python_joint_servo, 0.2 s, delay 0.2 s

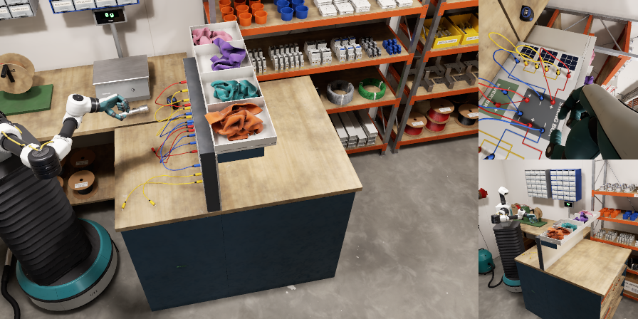R joints -6 98 138 25 -62 16, 456 -389 390, 45 -73 -52, 84 55 -4, 8, tips 18 31 107, 18 63 108, 6 44 74, -10 40 66, -21 39 60. Torso joints 427. Base. Camera -226 -1796 1691, 46 49 -73, 71 -71 -3
arm.servo_j([-0.103, 1.714, 2.401, 0.442, -1.087, 0.287])
arm.gripper.move(0.008)
arm.move_thumb(0.018, 0.031, 0.107)
arm.move_index(0.018, 0.063, 0.108)
arm.move_middle(0.006, 0.044, 0.074)
arm.move_ring(-0.010, 0.040, 0.066)
arm.move_little(-0.021, 0.039, 0.060)
torso.move(0.427)
base.move(0.000, 0.000, 0.000)

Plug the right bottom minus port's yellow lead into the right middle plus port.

arm.servo_j([-0.101, 1.724, 2.410, 0.443, -1.094, 0.297])
arm.move_index(0.019, 0.063, 0.108)
arm.move_little(-0.021, 0.039, 0.059)
base.move(0.001, -0.001, -0.001)
